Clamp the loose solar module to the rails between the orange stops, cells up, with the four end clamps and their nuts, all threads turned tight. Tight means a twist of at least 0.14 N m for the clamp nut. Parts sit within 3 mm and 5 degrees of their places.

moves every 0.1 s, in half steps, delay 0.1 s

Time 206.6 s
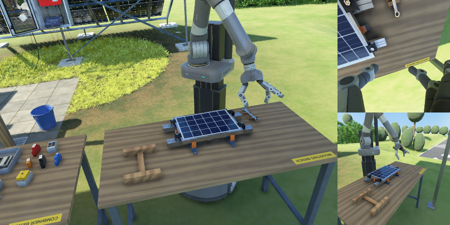C531 R603662533518594471597478489080t500447676i530625657m500550678r470623659e546525605

hold
hold
hold
hold
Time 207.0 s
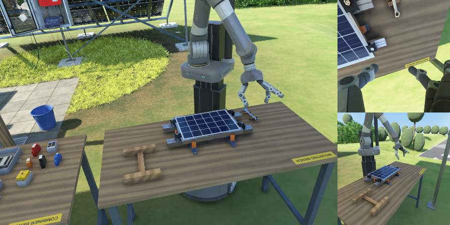C531 R603662533518594471597478489080t500447676i530625657m500550678r470623659e546525605

hold
hold
hold
hold
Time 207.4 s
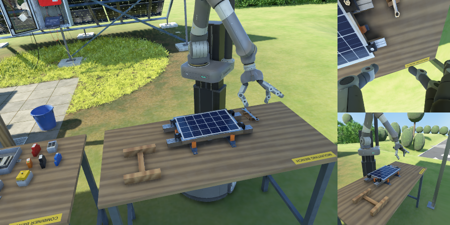C531 R603662533518594471597478489080t500447676i530625657m500550678r470623659e546525604

done
